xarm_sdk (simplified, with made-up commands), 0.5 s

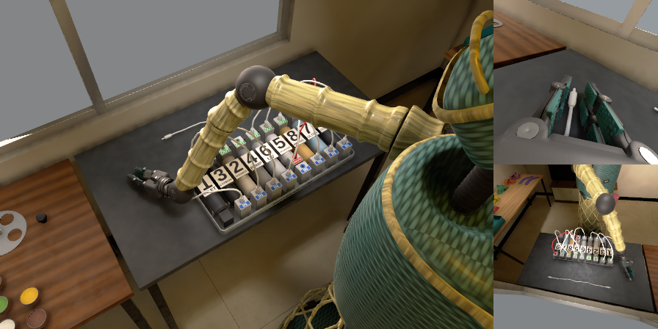R 946 65 30, 93 8 -37, 9 -100 0, 27. Base. Camera 138 497 1295, 34 -47 -82, -80 -61 2
arm.set_servo_cartesian([946.0, 65.1, 30.0, 179.9, -68.4, 5.1])
arm.set_gripper_position(203)
base.move(0.0, 0.0, 0.0)

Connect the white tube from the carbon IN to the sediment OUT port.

arm.set_servo_cartesian([946.1, 65.3, 26.7, 180.4, -68.0, 4.7])
arm.set_gripper_position(2)
